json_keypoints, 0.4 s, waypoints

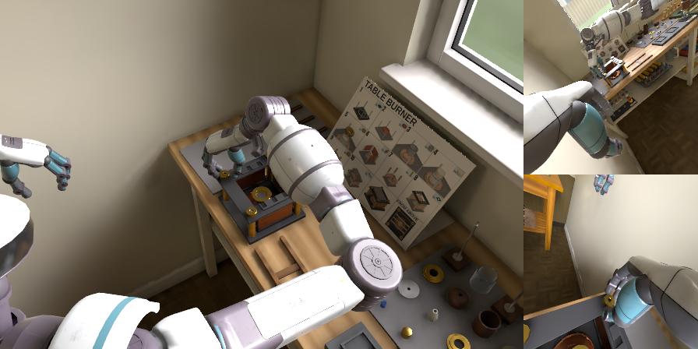R 718 -211 137, 1 0 -100, 10 100 0, 26, tips 21 35 153, 34 82 154, 9 81 154. L 500 177 255, 1 0 -100, -50 86 -1, 58, tips 21 -19 153, 30 -97 154, 6 -97 155. Base. Camera -123 -447 1100, 66 10 -75, 15 -99 0
{"right": {"points": [716.5, -210.8, 257.2, 715.5, -233.8, 137.2, 720.1, -187.7, 137.2], "thumb": [21.1, 34.7, 153.1], "index": [33.7, 81.8, 154.3], "middle": [8.9, 81.0, 153.7]}, "left": {"points": [499.1, 177.7, 375.4, 480.7, 211.0, 255.1, 519.9, 143.8, 255.7], "thumb": [21.5, -19.0, 153.3], "index": [29.8, -97.4, 154.4], "middle": [6.0, -97.2, 154.6]}, "base": [0.0, 0.0, 0.000]}

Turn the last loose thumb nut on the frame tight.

{"right": {"points": [717.3, -208.9, 255.2, 729.7, -223.3, 135.2, 705.3, -194.3, 135.2], "thumb": [21.3, 39.7, 153.1], "index": [33.7, 78.0, 154.3], "middle": [8.9, 77.1, 153.9]}, "left": {"points": [499.8, 179.0, 375.0, 481.4, 212.1, 254.6, 520.5, 144.9, 255.3], "thumb": [21.6, -19.0, 153.3], "index": [30.3, -97.7, 154.8], "middle": [6.0, -96.8, 154.1]}, "base": [0.2, -0.3, 0.000]}
